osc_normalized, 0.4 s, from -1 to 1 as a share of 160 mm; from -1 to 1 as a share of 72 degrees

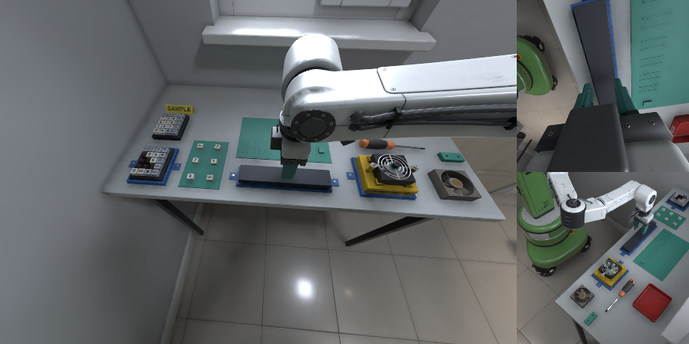R 753 189 70, 0 0 -100, 99 14 0, 41. Base. Camera 509 209 425, 51 11 -85, 21 -98 0

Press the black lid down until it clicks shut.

[-0.132, -0.057, 0.402, 0.000, 0.000, 0.000, -0.49, 0.000, 0.000, 0.000]
